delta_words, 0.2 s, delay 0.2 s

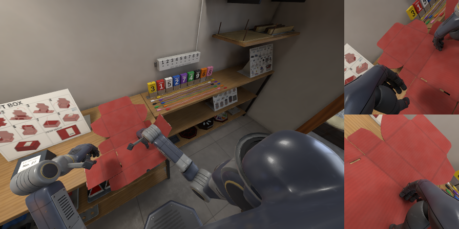R -177 637 374, -1 100 0, -64 -1 77, 63, tips 15 7 124, 21 85 126, 4 85 125, -13 87 122, -28 89 109. L -364 533 227, 0 100 10, 15 9 -98, 15, tips 15 -32 124, 21 -62 126, 4 -61 125, -12 -63 121, -27 -64 109. Base. Head -28 46. Camera 1475, 0 72 70, 100 0 0

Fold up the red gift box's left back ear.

R right 1 down 14 near 2 tipnear 1 tipright 1 open 7t500500500i501508499m499506501r500500500l500500500 L left 55 up 12 near 40 tipaway 5 cw 15 tipleft 1t500500500i500500500m500500500r500500500l500500500 B500500500
